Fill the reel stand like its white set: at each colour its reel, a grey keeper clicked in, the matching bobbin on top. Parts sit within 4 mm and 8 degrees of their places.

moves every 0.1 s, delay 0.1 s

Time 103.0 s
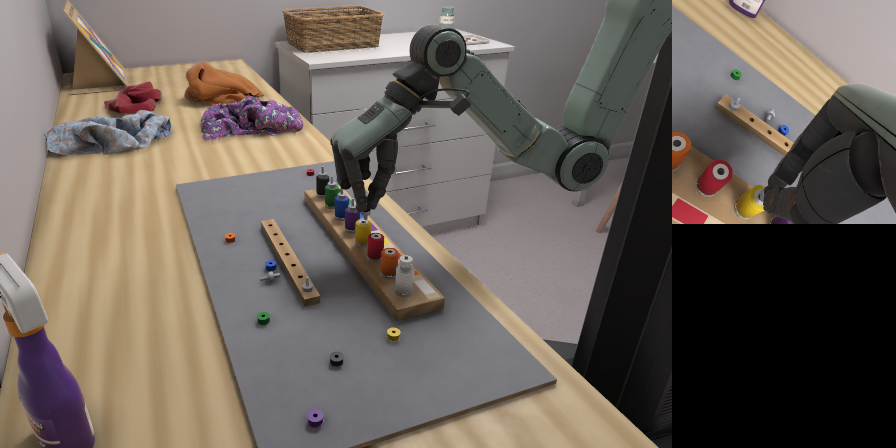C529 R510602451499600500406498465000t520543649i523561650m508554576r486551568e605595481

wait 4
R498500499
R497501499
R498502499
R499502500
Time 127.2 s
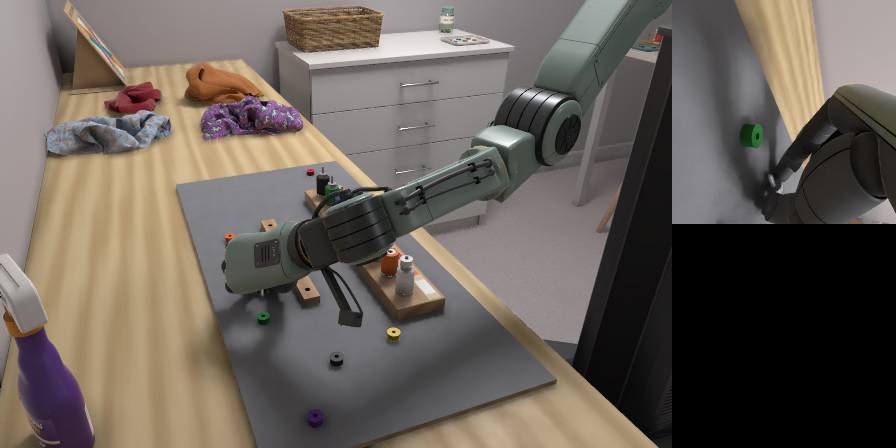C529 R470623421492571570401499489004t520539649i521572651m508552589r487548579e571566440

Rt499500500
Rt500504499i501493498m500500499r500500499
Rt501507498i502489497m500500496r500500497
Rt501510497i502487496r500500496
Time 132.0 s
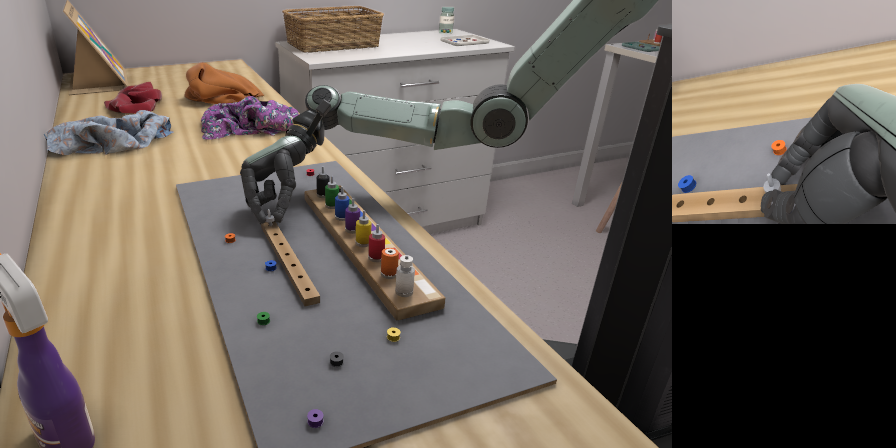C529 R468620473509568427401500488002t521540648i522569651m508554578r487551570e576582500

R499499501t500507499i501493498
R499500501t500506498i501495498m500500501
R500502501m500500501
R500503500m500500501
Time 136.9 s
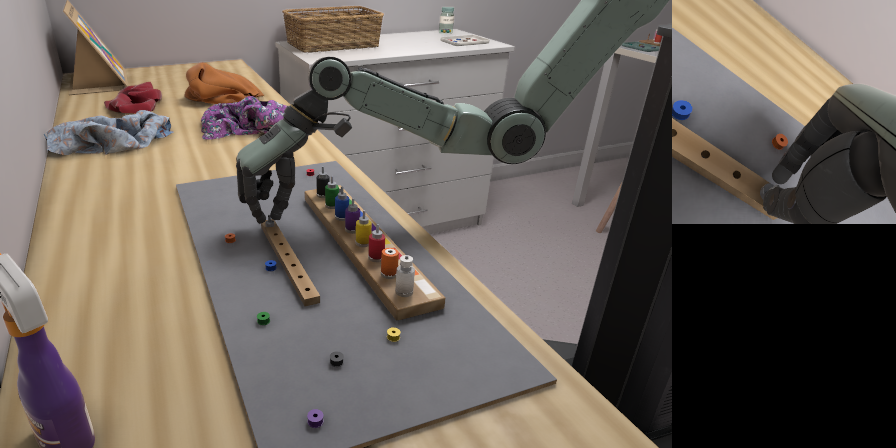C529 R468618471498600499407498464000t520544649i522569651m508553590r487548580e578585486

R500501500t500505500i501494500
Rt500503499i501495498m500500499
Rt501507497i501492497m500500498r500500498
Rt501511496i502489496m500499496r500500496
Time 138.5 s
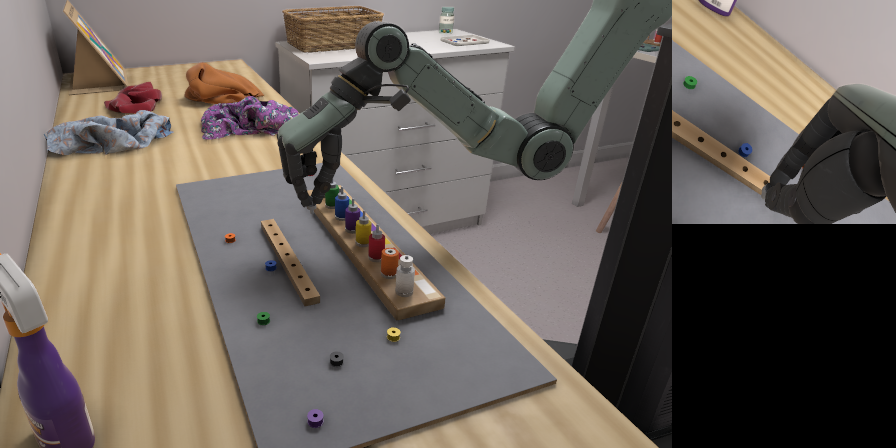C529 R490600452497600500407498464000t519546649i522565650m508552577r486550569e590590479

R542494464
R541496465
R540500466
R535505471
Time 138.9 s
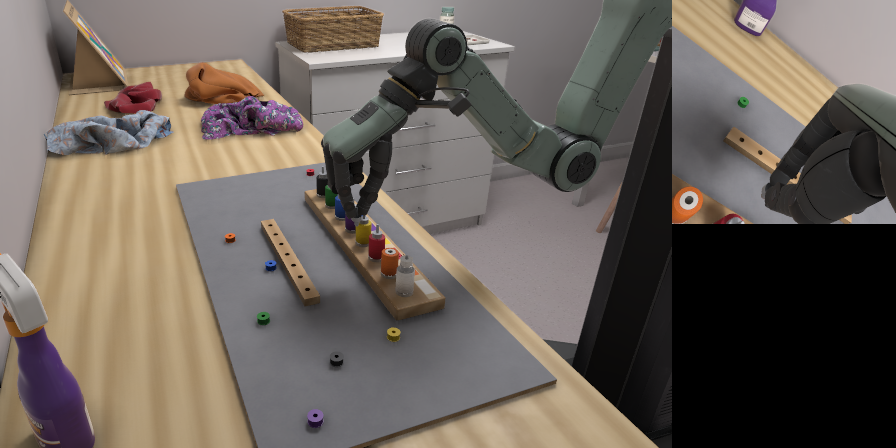C529 R510598435498600500407498464000t519546649i522565650m508553576r486551568e603594475

R522511482
R510512491
R503507497
hold
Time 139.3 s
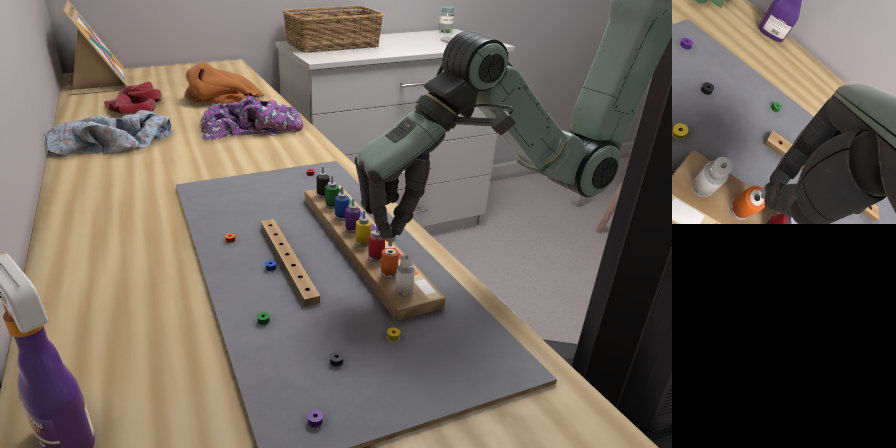C529 R519602428498600500407498464000t519546649i522565650m508553576r486551568e608596475

R500500500
hold
R500501500
R499502500
R499504500
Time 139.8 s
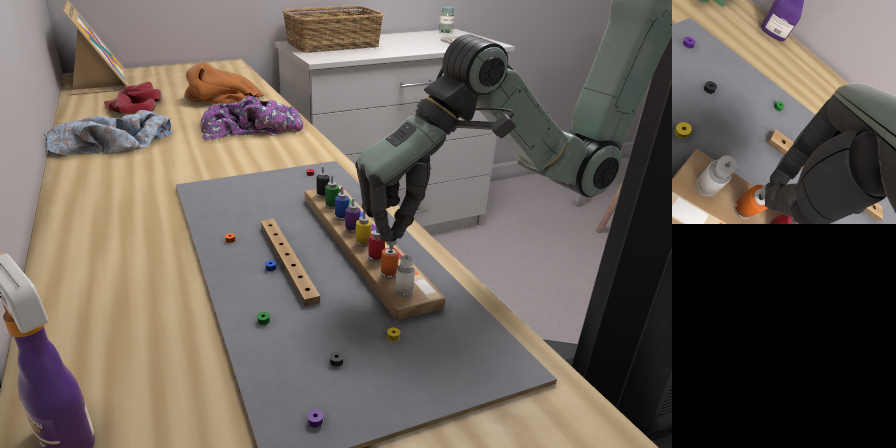C529 R519602428498600500407498464000t519546649i522565650m508553576r486551568e608596475

R500505499
R500507500
R500509500
R501510500
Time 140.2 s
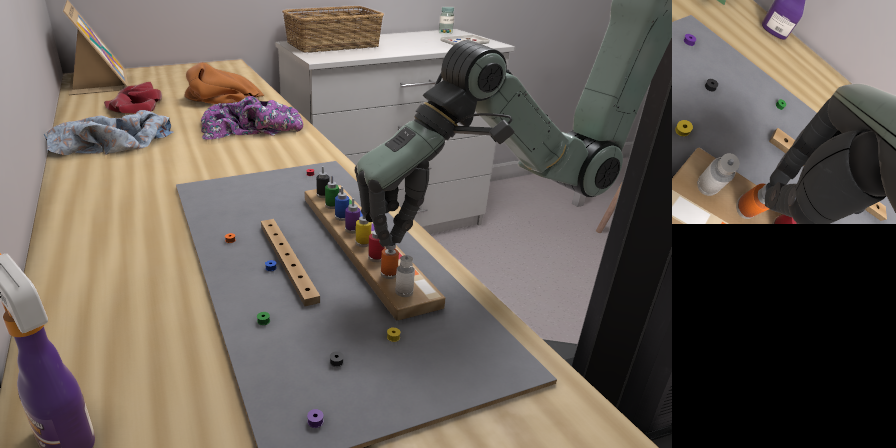C529 R519605427498600500407498464000t519546649i522565650m508553576r486551568e609596476

R501509500
hold
hold
R501512501
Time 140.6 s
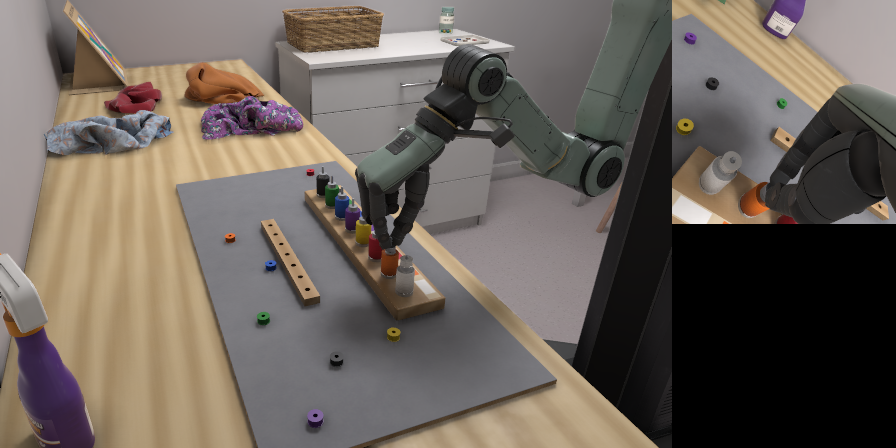C529 R519605427498600499407498464000t519547649i522565650m508553576r486551568e610596476

R502518501
R502519501t501510496m500501500r500501499
Rt501508498i501492498r500501500
R501508500t500502499i500497499m500500499
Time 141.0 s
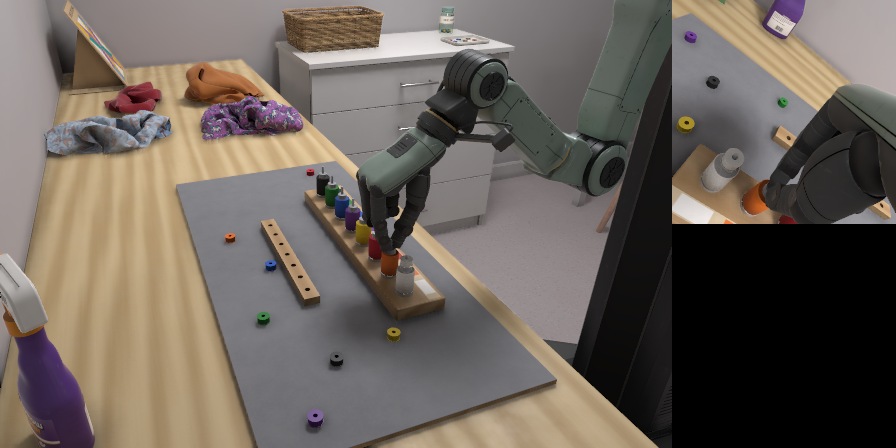C529 R519606428497600499407496464000t519547648i522564650m508554576r486551567e611596477

R500500500t500499500i500501500m500499500r500499501
R500499500r500499500
Rt501499500i500501500
Ri500501500
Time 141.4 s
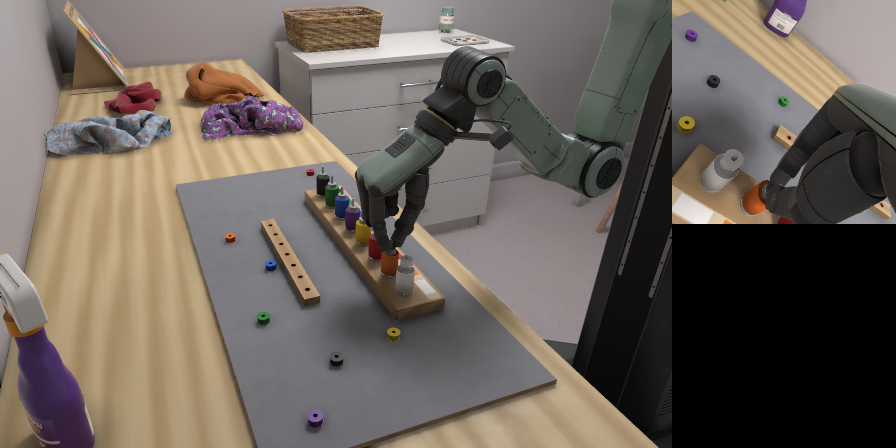C529 R519606428498600500407498464000t519545649i522566651m508553576r486551568e610596476

R500500500t501497500i500503499
Rt500497500i499504499
hold
hold
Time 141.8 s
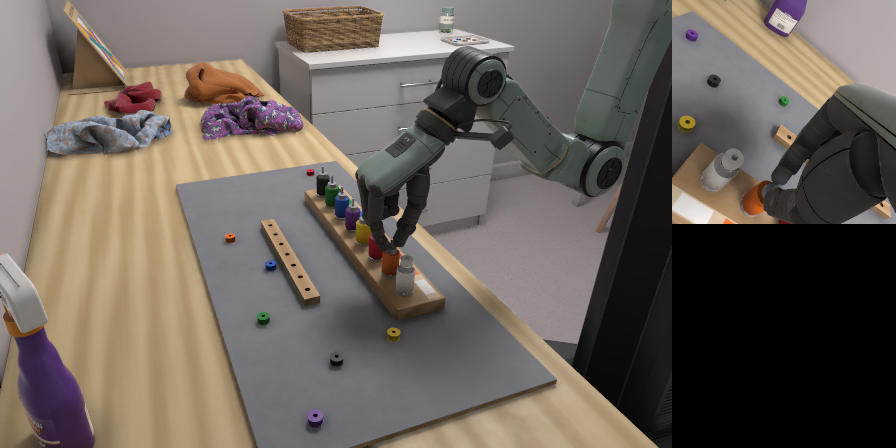C529 R519606428498600500407498464000t519542649i522568649m508553576r486551568e610596476

Rt500501500i500501501m500500502r500499503
Rt500496501i499507502
Rt500480503i498524503m500500502r500499504
Rt500461502i498542501m500497505r500499505
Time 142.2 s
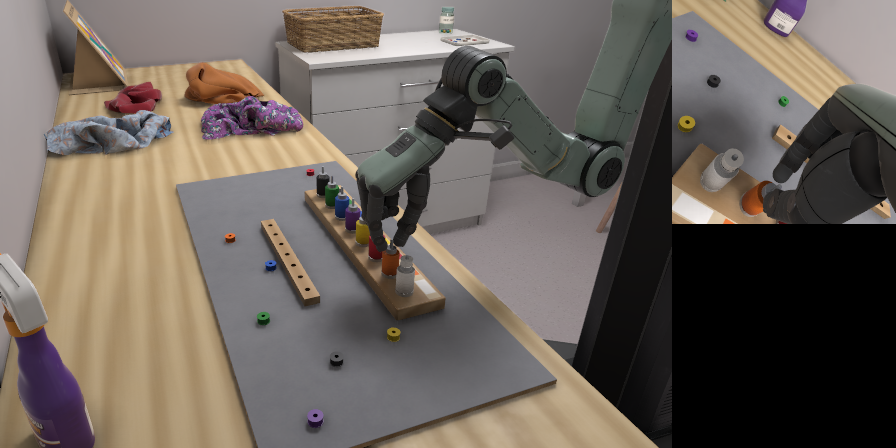C529 R519606428498600500407498464004t519540649i521574651m508553578r487550570e610596476

Rt501453498i499545497m500501507r500499507
Rt500463496i500532495m500500507r500499507
Rm500501507r500500505
Rt500492498m499500506r500500503
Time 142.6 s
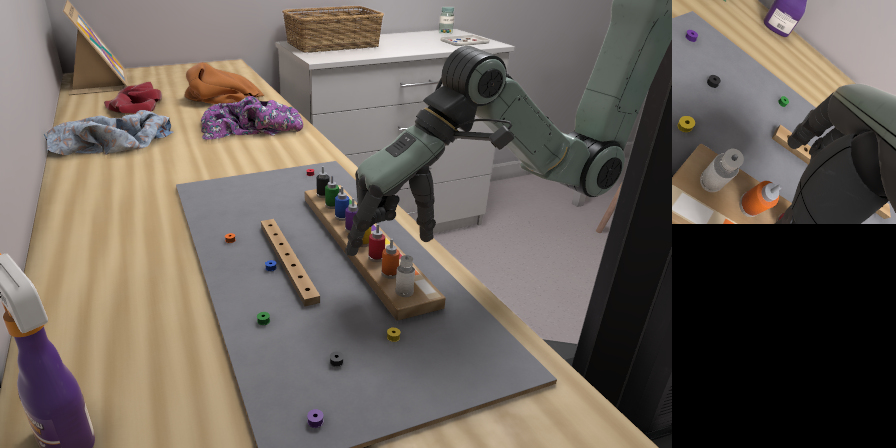C529 R519606428498600500407498464077t519491649i519622649m508553585r487548578e610596476

hold
hold
R500498500
R500495500
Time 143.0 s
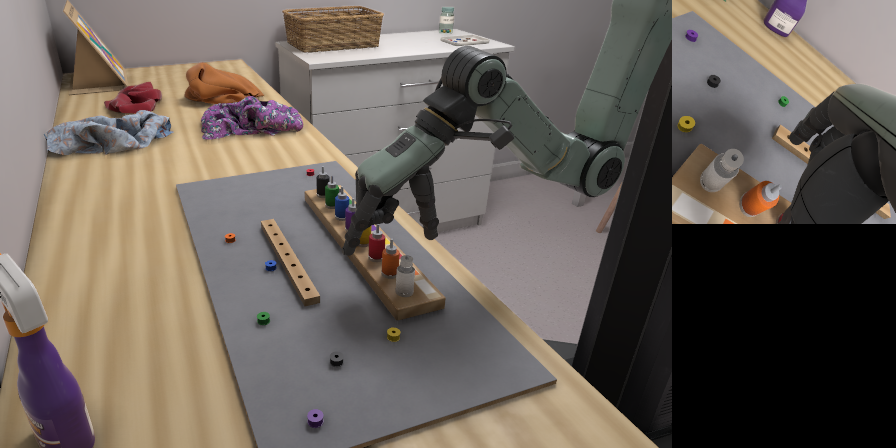C529 R519606428498600500407498464083t519487647i519625648m507553590r487548580e610596476

R500491500499501500500
R500488499
R500487493500501499500
R499488486500501499500t500506501i500492502
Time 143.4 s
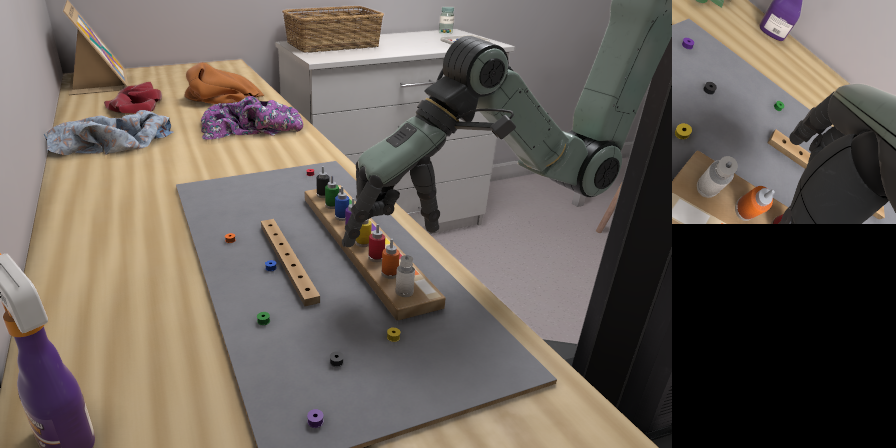C529 R519601426499600499406498466083t519487647i519625648m507553590r487548580e607595474

R499495479499501500500t500510501i500489502
R499503475499501500500t500512501i500486501
R499508474t500512500i500488500
R499510475499501500500t500511500i500489500
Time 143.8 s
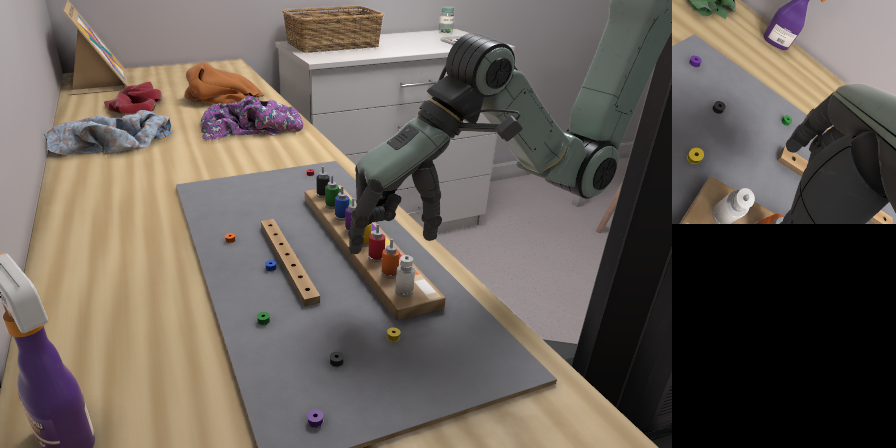C529 R518601416499600498406499467062t520500649i520609650m507553590r487548580e605594470

R499511475499502500500t500511500i500490496
R498512476t500510496i500489490
R499515477499501499500t500511490i501490485
R499517479t501511484i502491485
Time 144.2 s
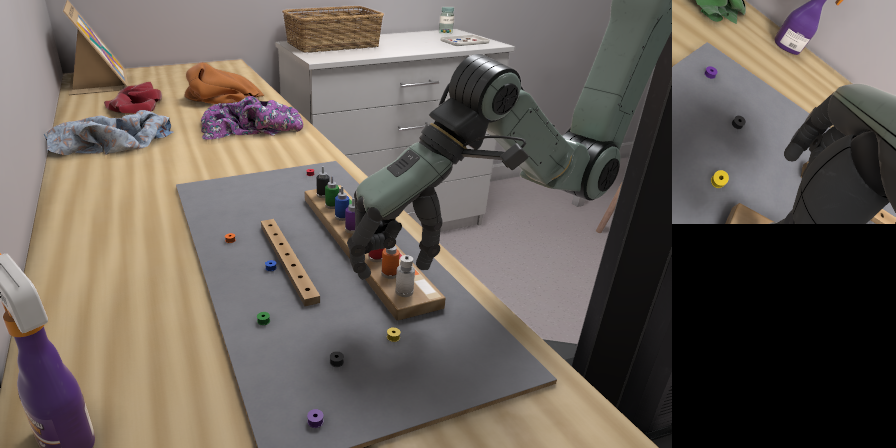C529 R518607405500600498405499469041t520514645i520594640m507553590r487548580e604593466

R499519482499501500500i502491490
R500521484t502506489i502490495
R500523488499501500500t501507495i501492499
R500522492t501509497
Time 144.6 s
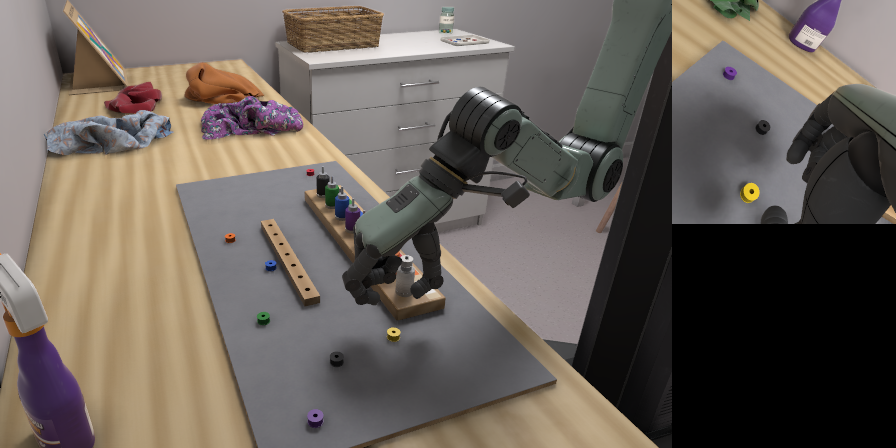C529 R518615399500600497405500470027t522522631i522584630m507553590r487548580e604593465

R500519496498501500500t500501501i500499500
R500515498t500500499i500497499m501500498r500500498
R500510499499502500500t500496499i500499500m501500500r500500499
R500506500t500502499r500500501
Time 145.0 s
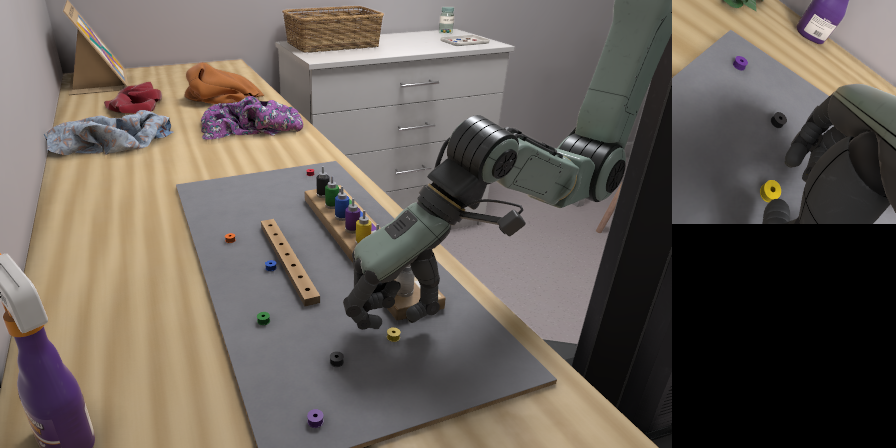C529 R517623397501600495404499471021t522526630i523581630m508553589r487548579e606594466

R500503500t501505499m500500501r500500501
Rt500505500
Rt500501500i500499500
Rt500501500i500497499m500500499r500500499
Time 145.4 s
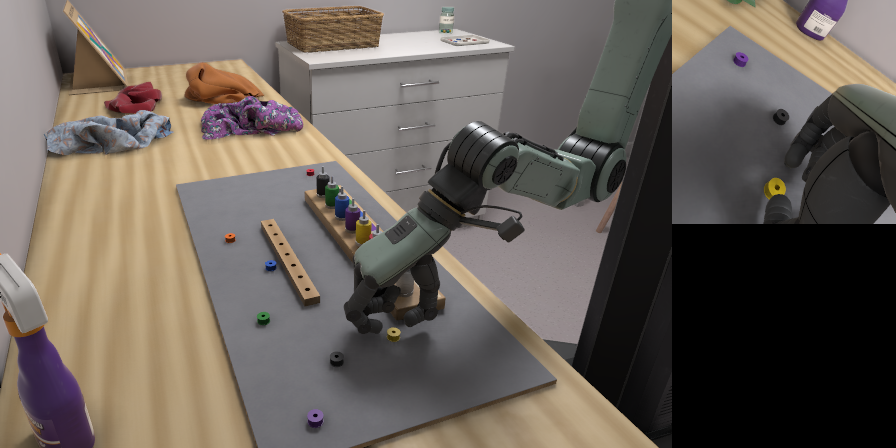C529 R517624397501600495404499473018t522530629i523580631m508553590r487548580e606594466

R500500500i500500499m499500500r500499500
R500503501i500500499r500499500
R500507501t500502500i500502500r500500501
R500509500
R500508500i500499501m501500500r500501500
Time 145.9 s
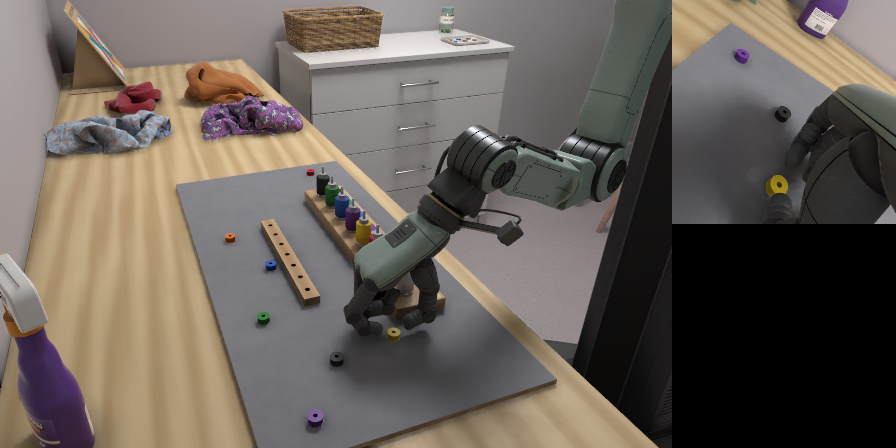C529 R517626397501600495404499473016t522532629i523580630m507552590r487548580e607594467

R500505500t500504500i500495501
R500503500t500507500i501492500
Rt500510500i501490500
Rt500509500i501495500
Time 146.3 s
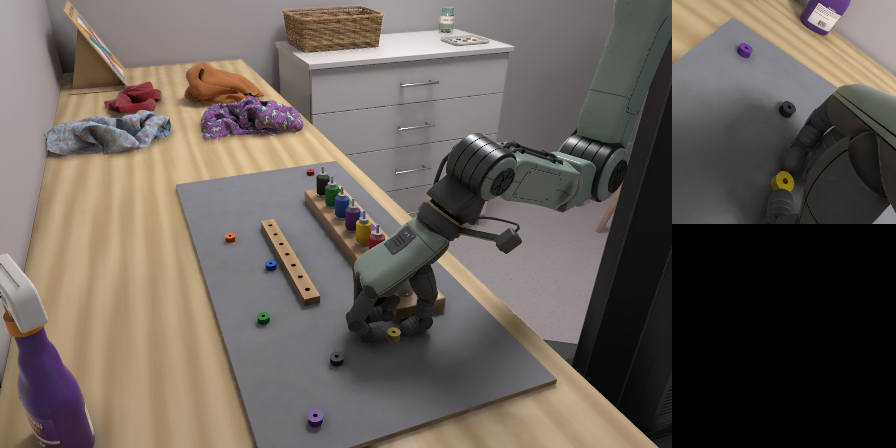C529 R517628397501600495404499473008t522536629i524575631m508553590r487549580e607594467

Rt500504500i500498500
Rt500496498i500498498m500500499r500500499
Rt501497498i501495497m500500496r500500497
Rt501500498i501494497r500500496
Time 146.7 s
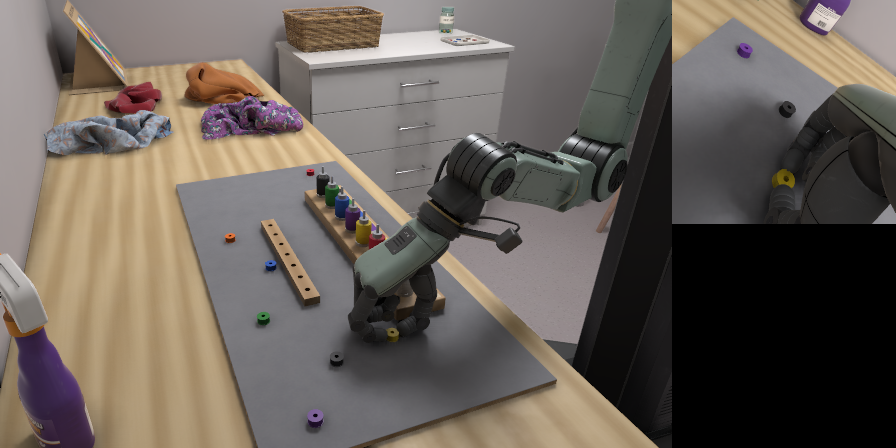C529 R517628397501600495404499473006t522537628i524571630m508553588r487549579e607594467

R500499500t501503498i501497498m500500496
R500493500t501506498i501496499m500500496r500500497
R500483500m500500496r500500497
R500469501i500495499m500500496r500500497
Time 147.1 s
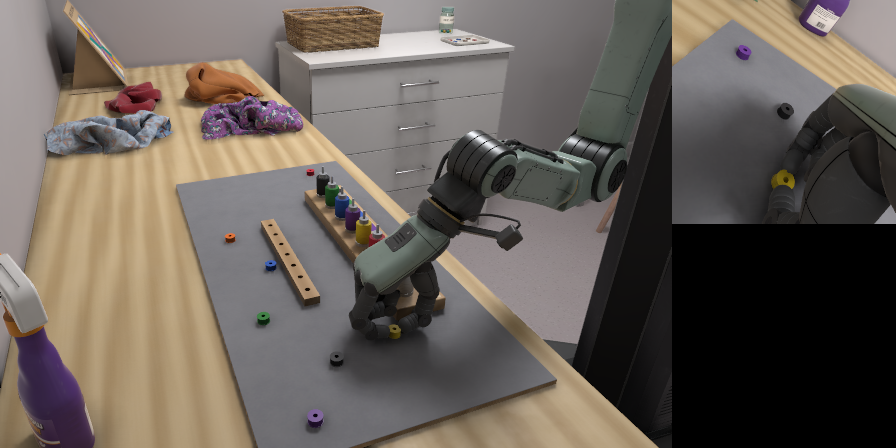C529 R517624397501600495404499473004t523538628i525570630m508553583r487549574e607594466

R499458505t500505499m500500496r500501497
R497456516i500494498m500500496r500501497
R496461529t500506498i501494498m500500497r500501497
R493472541t501506498m500501497r500501497
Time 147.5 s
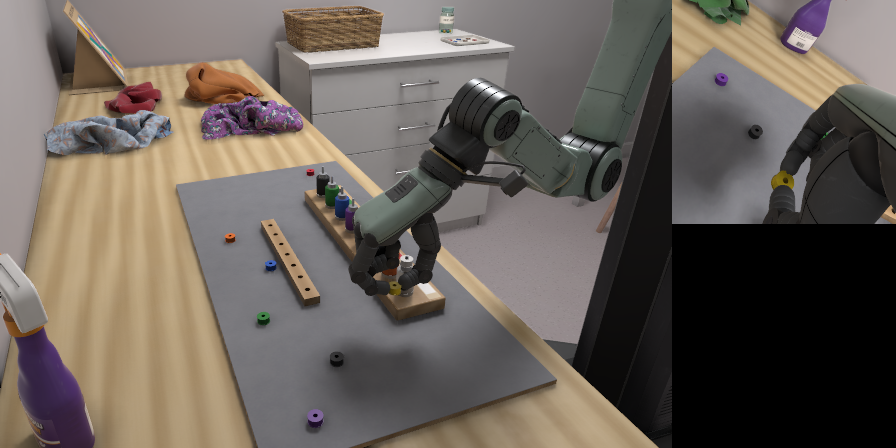C529 R517609402500600495404499473004t522538628i524570630m508553579r487550571e604593465

R492484549
R492492552
R492495552r500501498
R492496552
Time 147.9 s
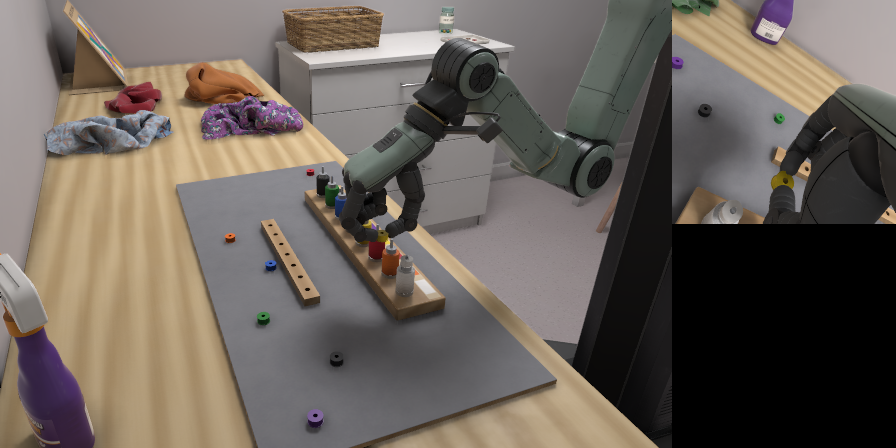C529 R513601426501600494404499472004t522538628i524569631m508554576r487551568e604594473

R492497552
R492502550
R492507545
R495511530
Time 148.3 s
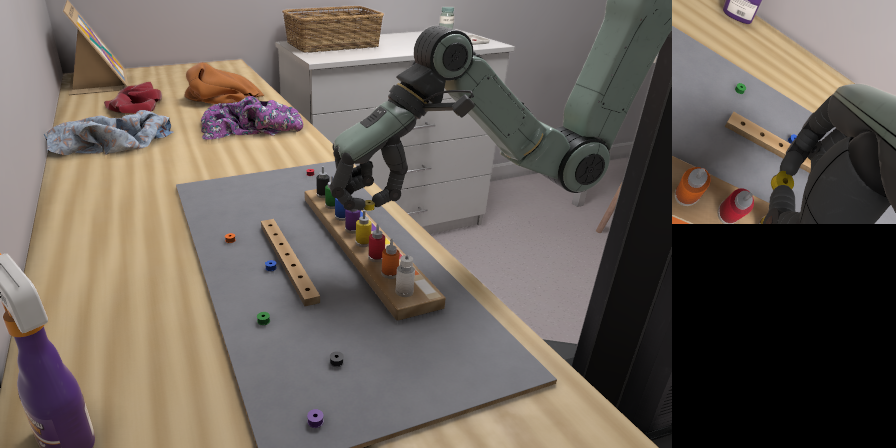C529 R510602445501600494404499472004t522538628i524569631m508554576r487551567e605595479

R498513515
R499508504
R500503500
hold
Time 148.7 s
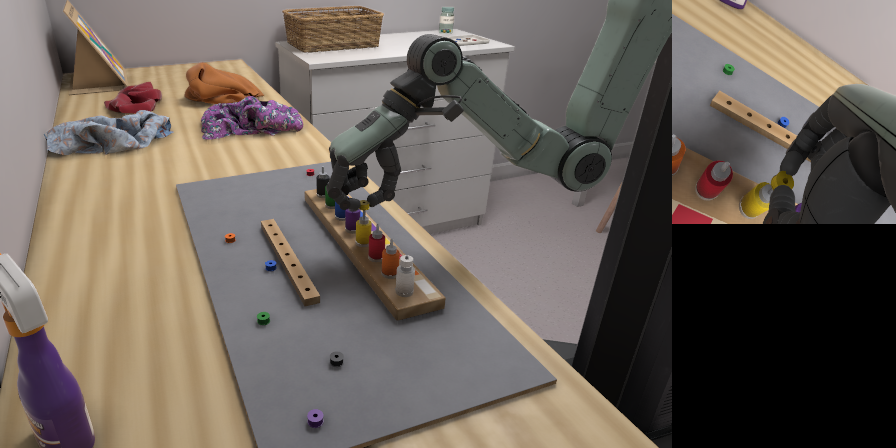C529 R509606451501600495404499472004t522538628i524569631m508554576r487551567e607596482

hold
hold
R500501500
R501503500
R501504500
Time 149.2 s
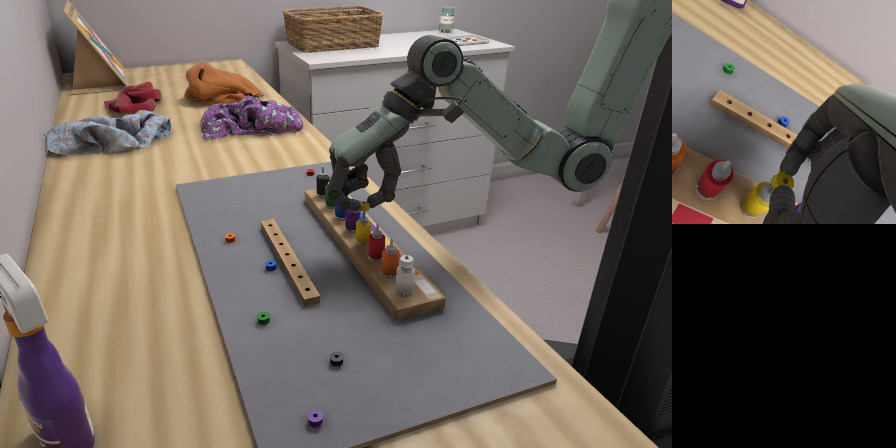C529 R509606451501600495404499473004t522538628i524569631m508554576r487551567e607596482

R500504500
R500504500
R500505500
R500505500
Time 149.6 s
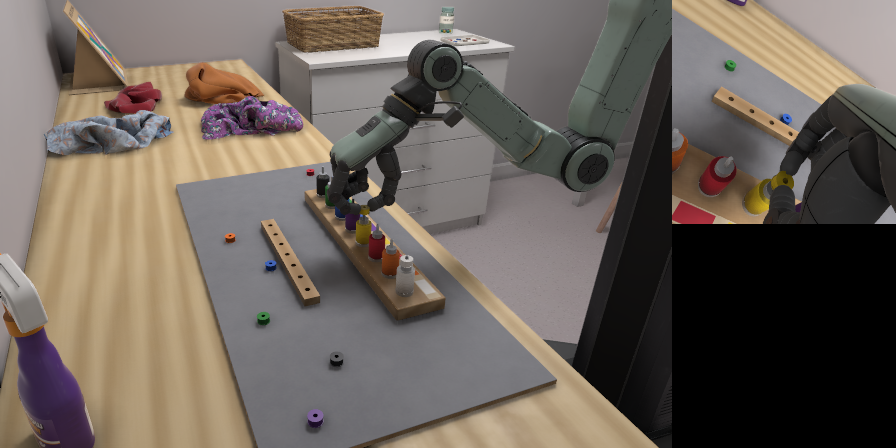C529 R509608451501600495404499473004t522538628i524569631m508554576r487551567e608596482

R500504500t501504499i501495498
R500504500t500501499i500498499
R500504500t500499500i500501500
hold
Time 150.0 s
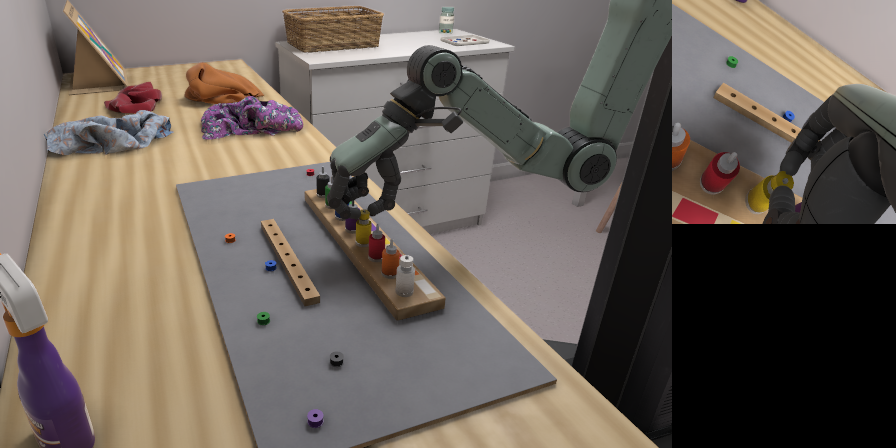C529 R509610452501600495404499473005t522538628i524570631m508554576r487551567e610596482

R500501500t500499500i500501500
Rt500499500i500501500
Rt500497500i499503500
Rt500495500i499505499
Rt500496500m500500501r500499501
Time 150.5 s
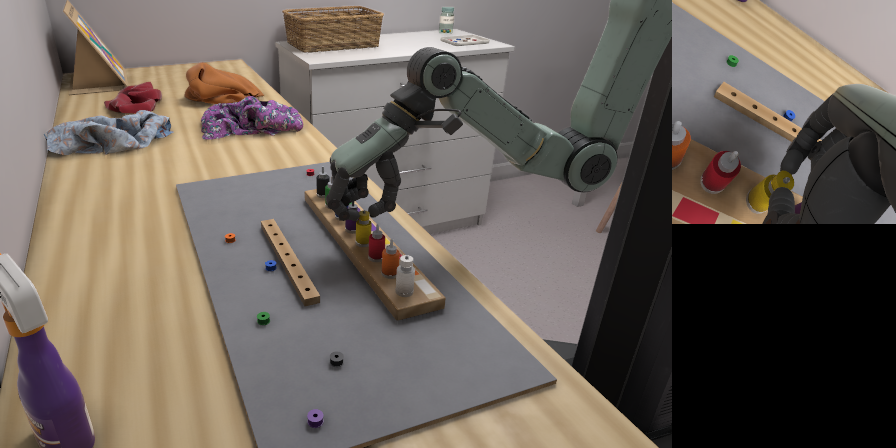C529 R509610452501600495404499473008t522536628i524572631m508554576r487551567e610596482

R500498500t500499500i499503500m500499506r500498506
R500491500t500498500i499505500m500498509r500499507
R497484497t500499500m500498509r500500508
R487482484t501500500m499500507r500499507
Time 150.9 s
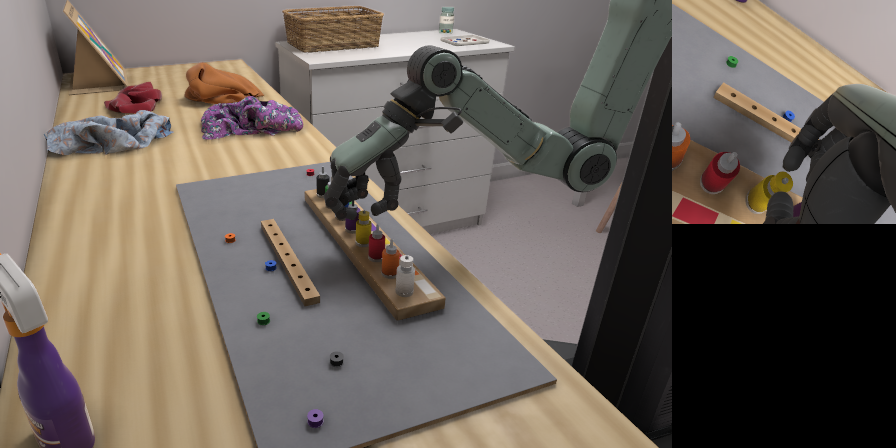C529 R509608451501600495404499473014t522532628i523578631m508552583r487550573e607596482

R476488471
R469501463t500501500m500501503r500499503
R467513459
R467519459m500500501r500500501
